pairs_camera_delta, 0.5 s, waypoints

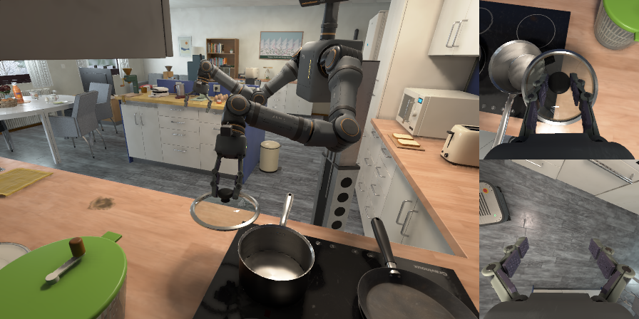R -235 -267 1313, -25 95 18, -97 -25 -3, 106. L -35 79 612, -11 96 -27, -99 -8 12, 39. Camera 1428, 3 -92 -40

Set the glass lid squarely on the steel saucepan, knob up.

R: position x=+0 y=+0 z=+0 rotation rx=+0.0 ry=+0.0 rz=+0.1 grip=+1 | L: position x=+119 y=+38 z=-82 rotation rx=+0.2 ry=-24.1 rz=-10.5 grip=-10
